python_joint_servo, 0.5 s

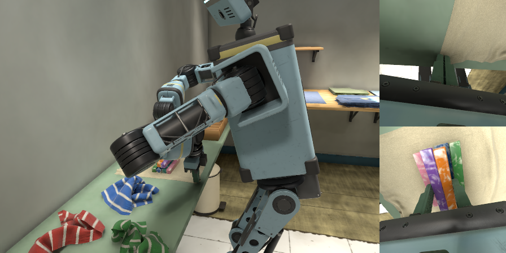R joints 97 13 -108 102 78 -73 2, 377 -7 48, 0 1 -100, 100 -1 0, 37. L joints 79 40 -108 139 46 -72 105, 214 100 21, 0 -21 -98, -1 -98 21, 1. Torso joints 485. Base. Camera -40 988 548, 28 -90 -32, -96 -28 -3
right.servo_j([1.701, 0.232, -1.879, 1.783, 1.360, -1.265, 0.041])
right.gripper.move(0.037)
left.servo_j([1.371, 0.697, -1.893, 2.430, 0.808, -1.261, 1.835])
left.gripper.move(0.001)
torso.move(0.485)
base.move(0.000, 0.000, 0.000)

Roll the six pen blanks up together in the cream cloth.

right.servo_j([1.701, 0.233, -1.877, 1.783, 1.364, -1.267, 0.038])
right.gripper.move(0.000)
left.servo_j([1.372, 0.697, -1.892, 2.431, 0.809, -1.261, 1.835])
left.gripper.move(0.000)
